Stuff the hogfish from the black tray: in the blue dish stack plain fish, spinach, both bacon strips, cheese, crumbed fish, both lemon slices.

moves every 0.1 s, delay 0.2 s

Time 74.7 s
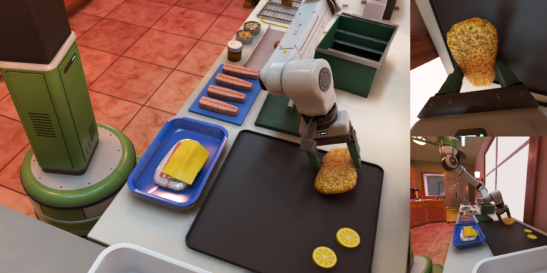C544 R575668406545588486416548526074e570593493

hold
hold
hold
R502503500502500507500
R503506499505500514500
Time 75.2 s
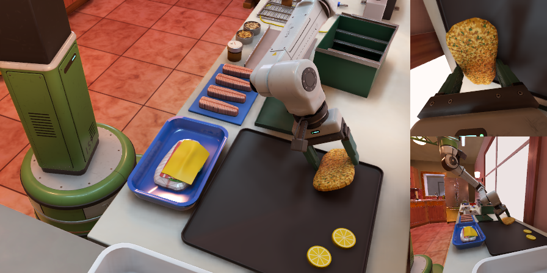C544 R574668406550585484419552526074e570594493

R504508499506500517500
R503508499505500517500
R502508500505500517500
R502508500505500517500
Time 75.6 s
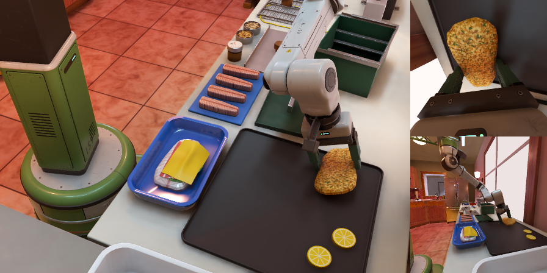C544 R575670406531594491410533529075e572590492

R502507500505499517500
R501504500505499517500
R501501500505500517500
R501499500506500518500
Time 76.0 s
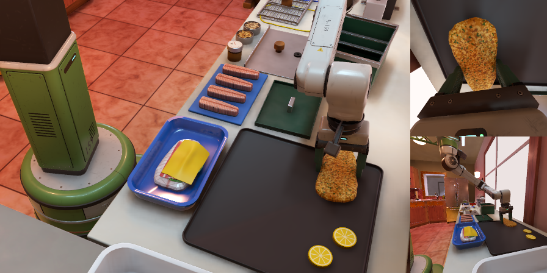C544 R576673406506600498405506530075e573587488

R501497500506500518500
R501496500506500518500
R501495500505500519500
R501494500505500519500
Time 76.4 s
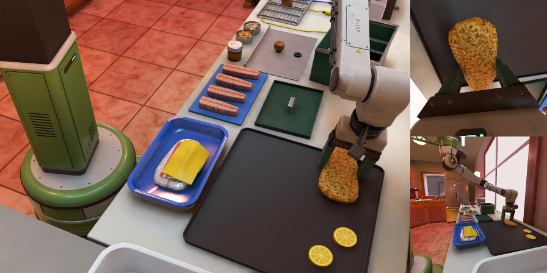C544 R577671406481598507407479529075e574584480

R502494500506500518500
R502495499505500516500
R501496499504500512500
R501500500500500500500
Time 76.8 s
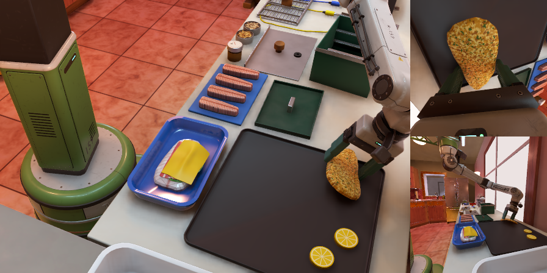C544 R578668405456589514415454527074e572584470

hold
hold
hold
hold
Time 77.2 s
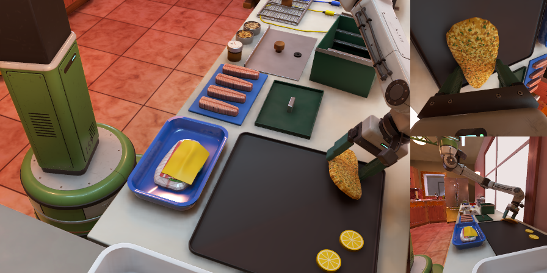C544 R578668405455588514416453527075e572584470

R499502501499500495500
R498504502497500490500
R497506502496500487500
R497507501495500484500
R497508501494500483500
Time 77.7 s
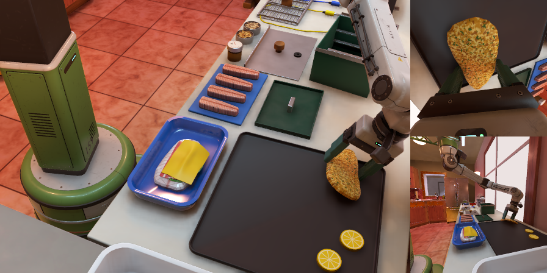C544 R577670405467594511411465528074e574583476

R497509502494500483500
R497507501495500484500
R498505500495500486519
R499504500497500492500
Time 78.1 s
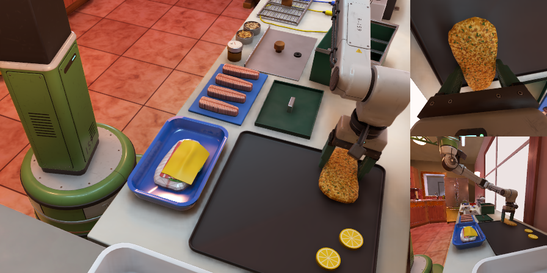C544 R576672406493600503405492530075e575583484

hold
hold
hold
hold
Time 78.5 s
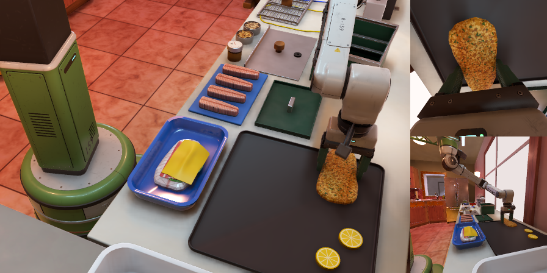C544 R576673406500600500405500530081e575584486

hold
hold
R500499501
R501496506
R503494512500501500500
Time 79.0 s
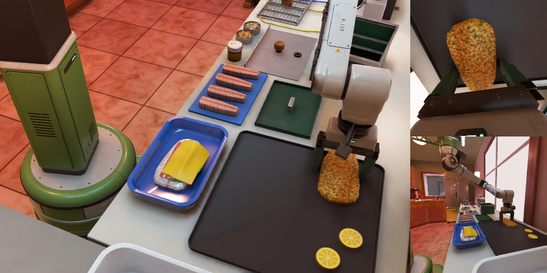C544 R576673406500600500405500530093e575584486

R506495518500503500500
R507497522500505500500
R505499518
R503500511
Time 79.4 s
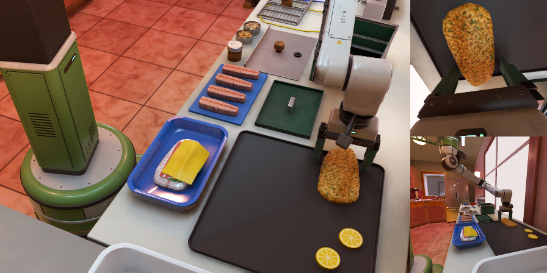C544 R578671413500600500406500534093e576582493

R502500505
hold
hold
hold
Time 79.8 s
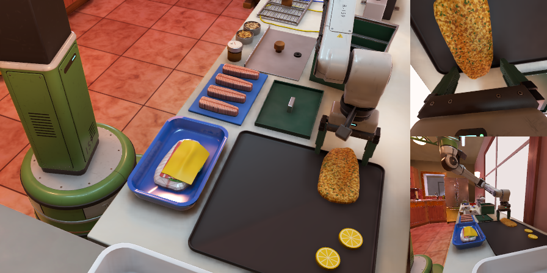C544 R579671416500600500406500535093e576581496

R502500502
R504501504500500500497
R503501504
hold
hold
